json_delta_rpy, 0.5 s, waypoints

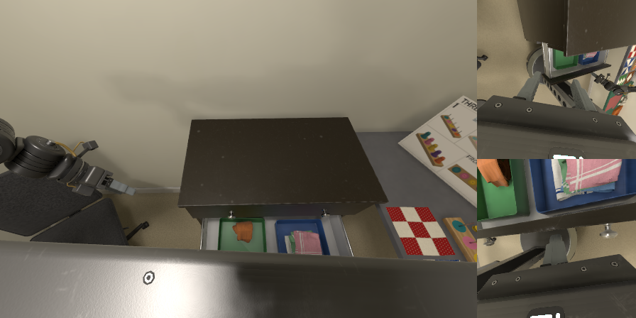R 76 -279 142, 36 28 -89, 16 -96 -23, 0. L 328 362 532, 1 -48 -88, -20 -86 47, 60. Base. Camera 120 3 1054, 54 2 -84, 4 -100 0

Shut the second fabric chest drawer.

{"right": {"position": {"x": 15.3, "y": 1.0, "z": -0.1}, "rotation": {"roll": -0.5, "pitch": -1.8, "yaw": -0.2}}, "left": {"position": {"x": -0.1, "y": 0.0, "z": 0.0}}, "base": {"forward": 0.2, "left": 0.0, "turn_left": 0.0}}
